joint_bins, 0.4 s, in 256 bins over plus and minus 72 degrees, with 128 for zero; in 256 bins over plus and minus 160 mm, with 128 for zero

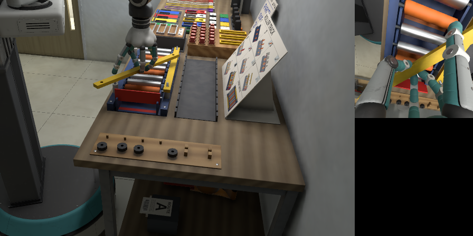R joints 29 23 128 -1 29 30, 414 -201 919, 0 -1 -100, 52 -85 1, 20, tips 0 -20 145, 98 -32 141, 9 14 145, -10 14 145, -95 -30 143. Torso joints 728. Base. Camera 221 -1242 1425, 26 78 -56, 96 -27 6

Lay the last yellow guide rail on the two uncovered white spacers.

108 119 144 128 122 109 9 128 128 128 128 128 128 129 128 128 127 128 128 132 129 130 128 128 128 128
